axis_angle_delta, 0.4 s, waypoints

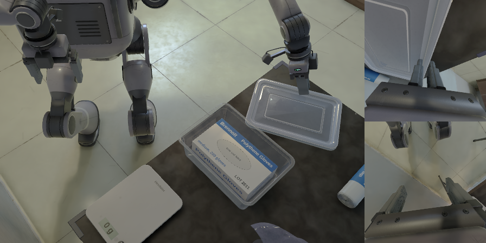R 341 2 164, 0 0 -100, 0 100 0, 94. L 298 694 39, 24 34 -91, -92 36 -11, 15. Camera 942 291 829, -56 3 -83, 4 100 1

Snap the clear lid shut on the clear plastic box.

right position: 0.0 0.0 0.0
left position: 2.1 -2.0 7.0; rotation: 0.00 0.01 -1.00 6.4; gripper: 0.0
